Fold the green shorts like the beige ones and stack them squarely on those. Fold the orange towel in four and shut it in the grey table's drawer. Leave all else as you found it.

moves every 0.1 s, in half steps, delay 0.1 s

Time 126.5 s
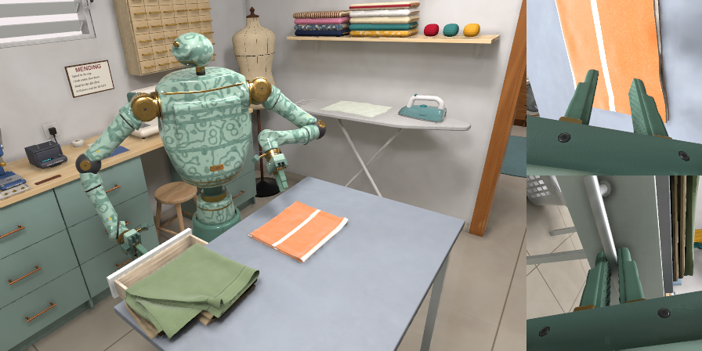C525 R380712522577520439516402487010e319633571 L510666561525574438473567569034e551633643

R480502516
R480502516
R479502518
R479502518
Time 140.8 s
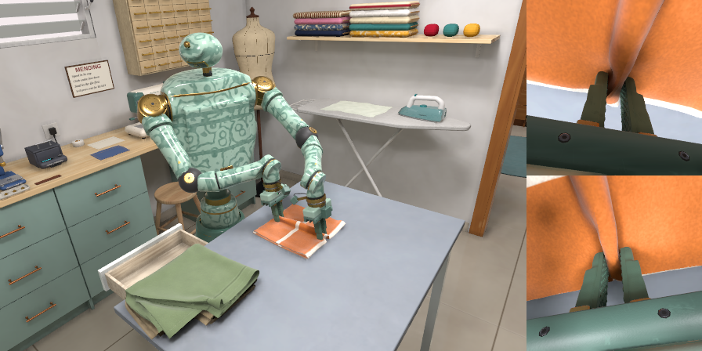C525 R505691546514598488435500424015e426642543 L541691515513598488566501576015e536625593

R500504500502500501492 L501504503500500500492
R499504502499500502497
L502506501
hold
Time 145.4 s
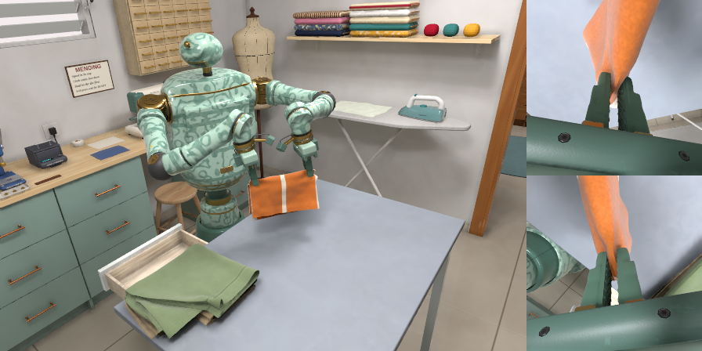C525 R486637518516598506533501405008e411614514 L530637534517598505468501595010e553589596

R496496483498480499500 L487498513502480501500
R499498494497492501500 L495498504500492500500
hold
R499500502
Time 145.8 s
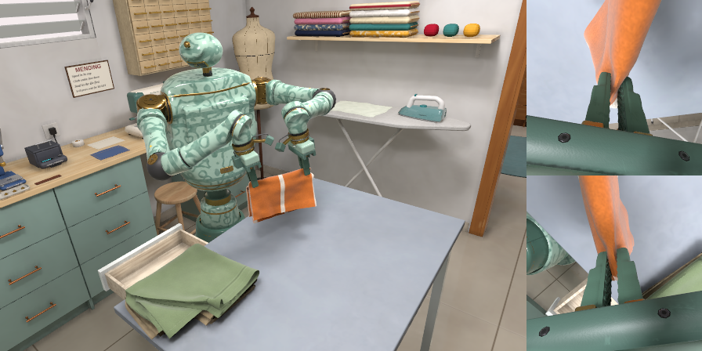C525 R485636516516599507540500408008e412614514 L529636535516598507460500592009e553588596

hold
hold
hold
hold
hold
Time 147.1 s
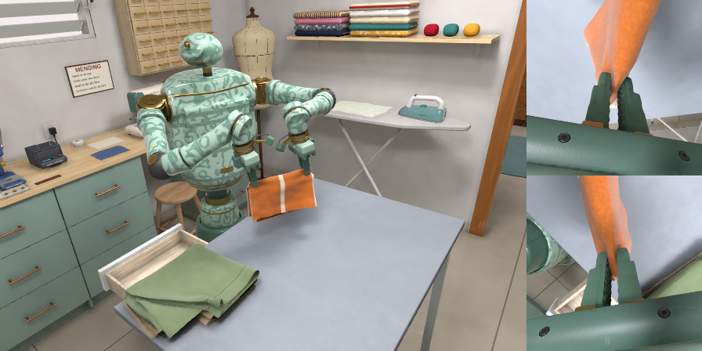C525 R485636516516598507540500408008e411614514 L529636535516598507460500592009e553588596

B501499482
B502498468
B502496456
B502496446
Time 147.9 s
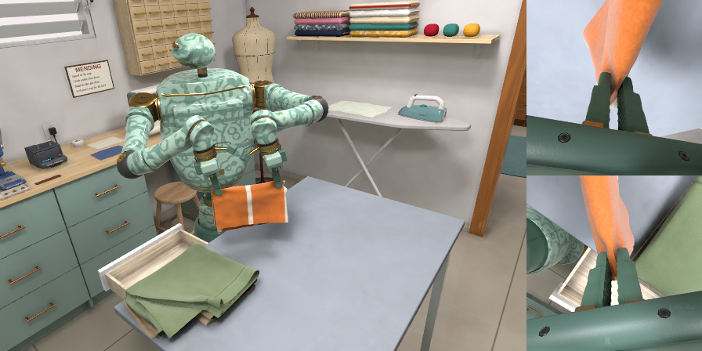C525 R450637502517598502513500401008e379614521 L497637508517598502487500599009e538588560

B503494424
B503494427
B503495432
B502496440
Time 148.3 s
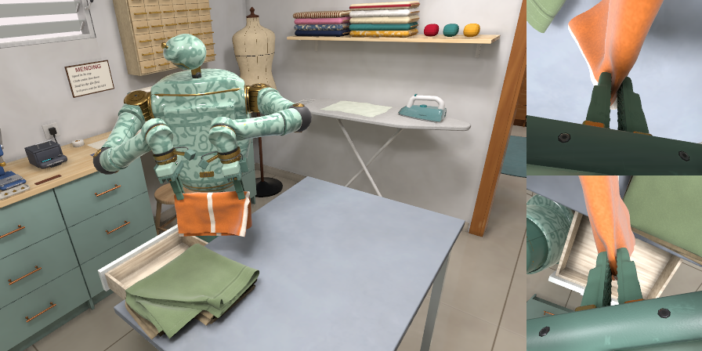C525 R421637499517598498492500400008e356614533 L468636495518598498509500600009e519588537

B502496449
L502498504 B502497460
B501498473
B500499487
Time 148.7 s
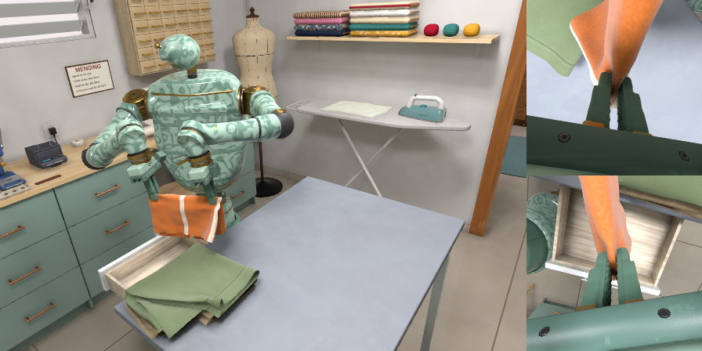C525 R406637500517598496480500402008e346614541 L452636491517598496520500598009e509588527

R502498501500502500500
hold
hold
hold
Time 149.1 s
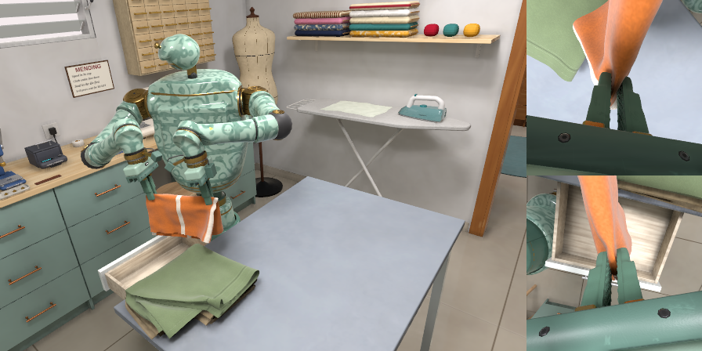C525 R404636501517598496478500402008e344614543 L451636491517598496522500598009e507588525

hold
R501498503
hold
hold
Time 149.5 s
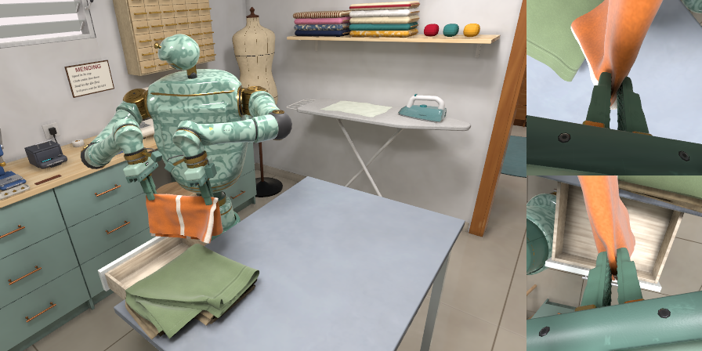C525 R404636501517598496478500402008e344614543 L451636491517598496522500598009e507588525

L499498502500500500500
hold
hold
R485502493499486502500e492498502 L490502515498486499500
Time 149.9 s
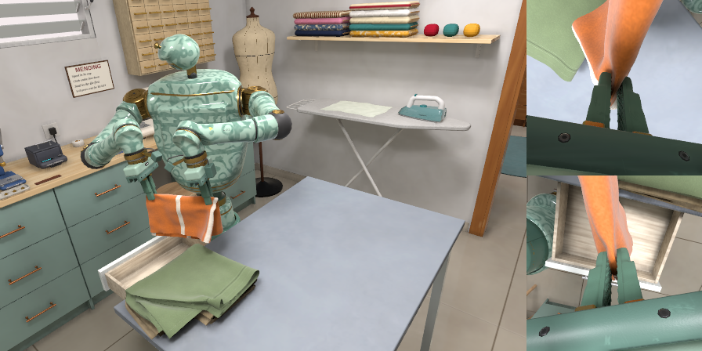C525 R404636501517598496478500402008e344614543 L451636491517598496521500598009e507587525

R469504485497472501500e483496504 L479504532497472501500
R464504482497466501500e485500505 L471504538497466501500
R464504482496466500500e492504505 L468504539497466501500
R469506482496466500500e492502505 L469504537497466501500
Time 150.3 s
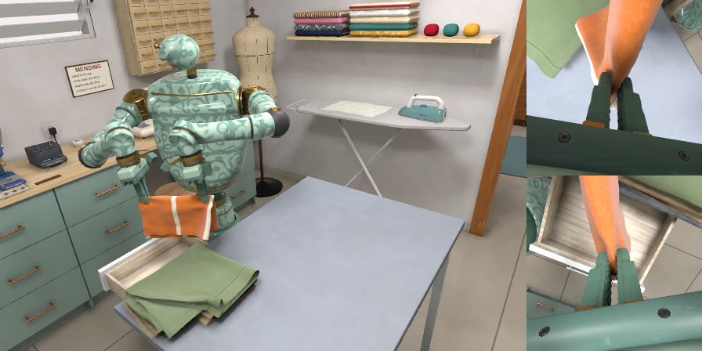C525 R397638497518598498501498400008e341614544 L445638498518598498499503600009e504585525

R471506482496464500500e492496502 L467504536497464501500
R474506481497464501500 L464506538498464499500
R474504481497466501500e498496499 L462504537498464499500
R476504482496466500500e496494500 L460504536497464501500
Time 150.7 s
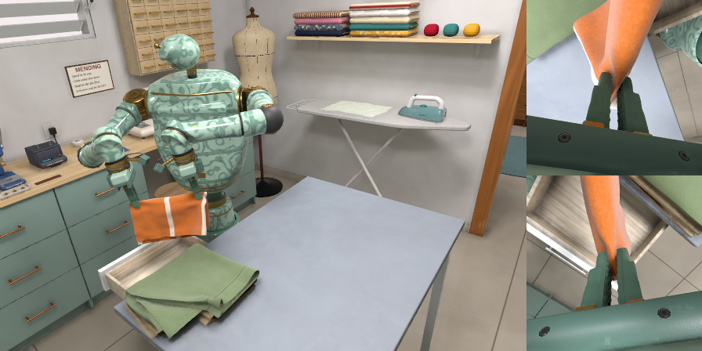C525 R392639493518598501526497404008e340613544 L438639505519598500473505596009e498581524

R478504483496464500500 L459504538497466501500
R481504485496464500500 L457504537497466498500
R485506486496466500500e504500498 L457506534497466498500
R490514486496470500500e503500499 L464514529498470499500
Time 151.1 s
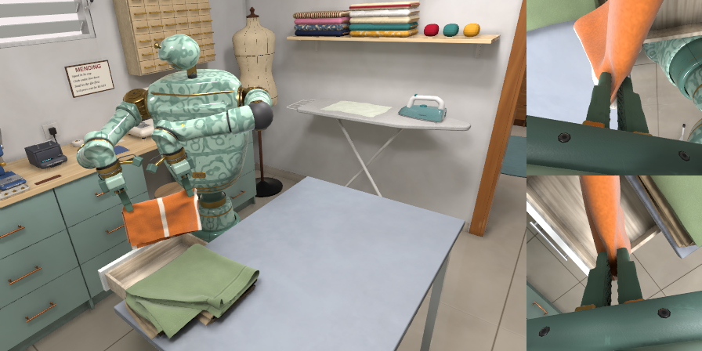C525 R388640489518598503547494412008e341613544 L430640512519598502453507588009e492578523

R496522488497474498500e509508501 L475522524497472501500
R501528491497476498500 L479526522497474501500
R503528492498476499500 L479528522498476499500
R502528494497476501500 L477528521498478499500
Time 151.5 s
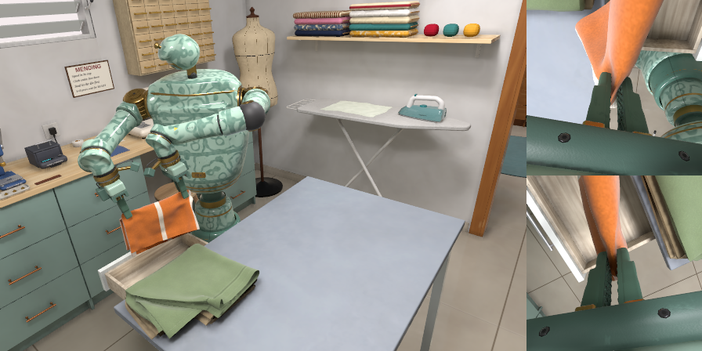C525 R387646487519598506565492424008e344615543 L423646518519598505435509575009e484579523

R502528494496476500500 L475528520498476499500
R504528493497476498500 L475528520498476499500
R506526494498478499500 L475526520498478499500
R502516497498486499500 L485516512500486500500
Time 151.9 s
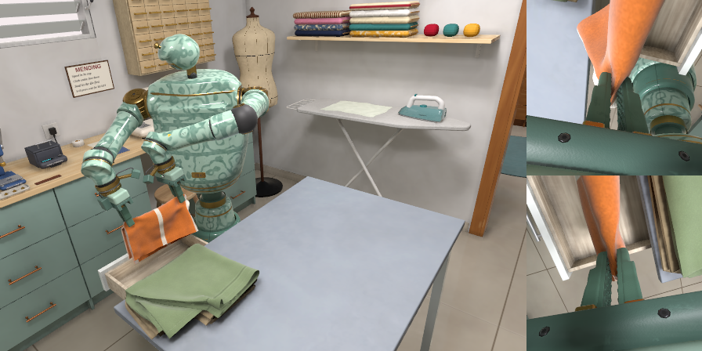C525 R388651485519598507575490435008e347618544 L419651521520598507425511565009e480580523

L495504504
L500498500499498502500
R501498503500498500500
hold
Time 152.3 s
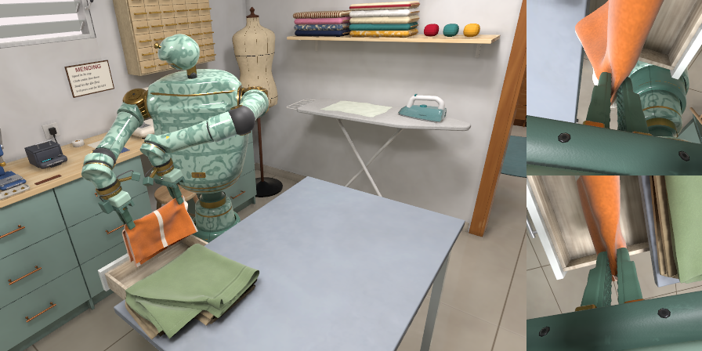C525 R388653485519598507578490438008e348619544 L417653522519598507422510562009e478581523

hold
hold
L501498503
hold
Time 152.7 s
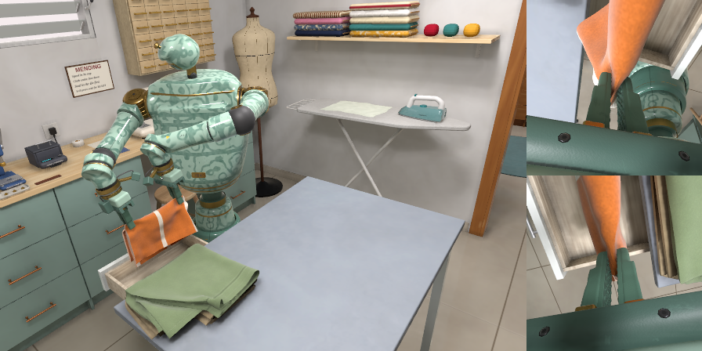C525 R388653485519598508578490438008e348619544 L417653522519598507422510562009e478581523

hold
hold
hold
hold
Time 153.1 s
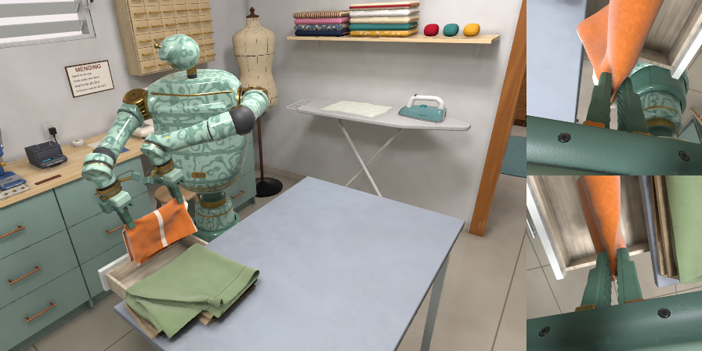C525 R388653485519598508578490438008e348619544 L417653522519598507422510562009e478581523

hold
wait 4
R500522500498498499500 L500522500498498499500
R500546500 L502546501
R502556501497498498500 L502558501498500496500
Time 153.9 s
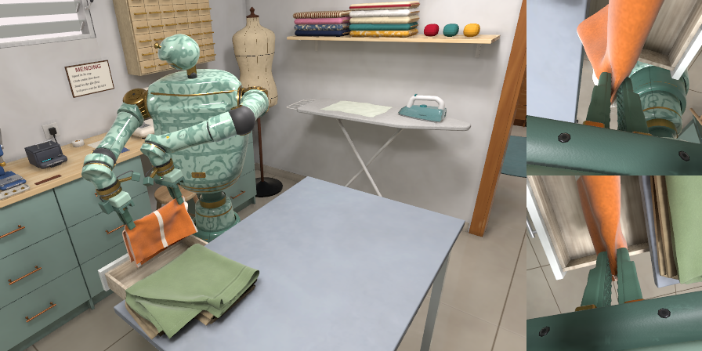C525 R388654485519598507578489439008e349620544 L417654522519598507422511561009e478582523

R502556501 L502556501
R502556501497500498500 L501556503497498498500
R503554499496500495500 L503552499495498497500
R513546491490500489500 L514546490490500489500e485530505
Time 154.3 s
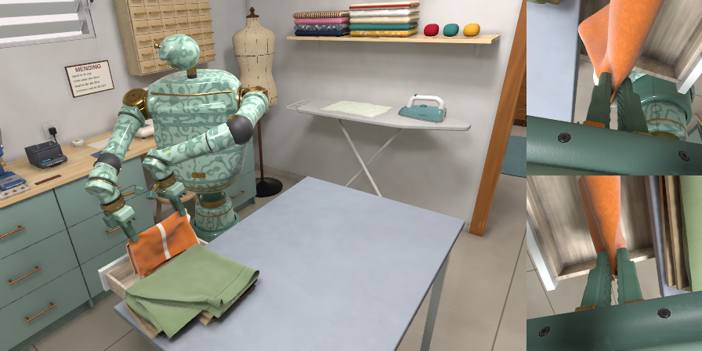C525 R388667485521598506578487439008e351627547 L418667522521598506422513561009e475590523

R524538482484500480500 L525538480484500480500
R530534476480500475500 L531534477482500476500
R530532476479500477500 L531532477480500475500
R527528480479500477500 L527528480481500478500
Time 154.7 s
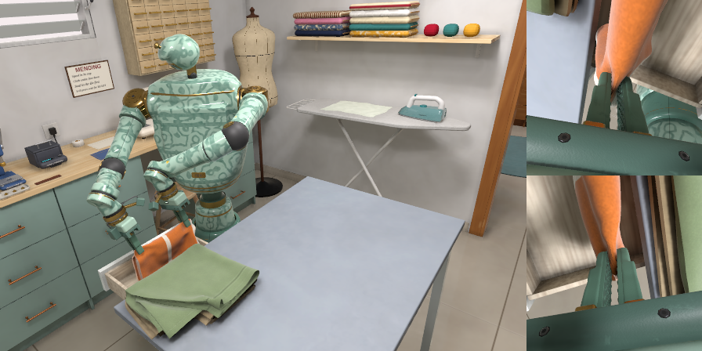C525 R393677481535594496575470441008e353634552 L423677518535594496425530559008e469596525

R525526480481500478500 L524524482482500479500
R524524482481502478500 L524524482482500479500
R520524484484502480500 L520524487484500480500
R504528498 L506528499
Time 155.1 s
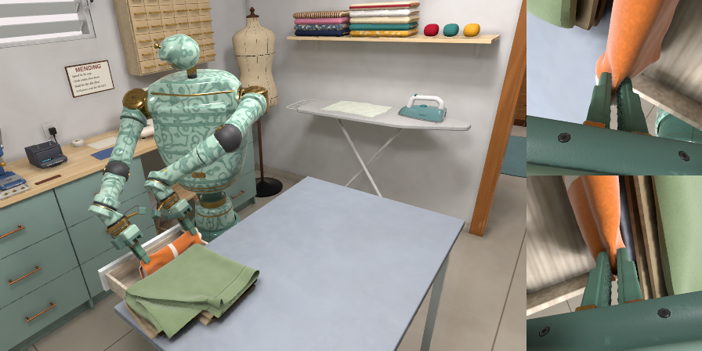C525 R398682477547587486570454446008e354638555 L427682514547587485430547554008e465598527

R489530510 L488532511
R482532517499500502500 L480534516502500501500
R478534519502500504500 L476534518504500505500e491542513
R473538523506500506500 L474538522505500508500e500550514
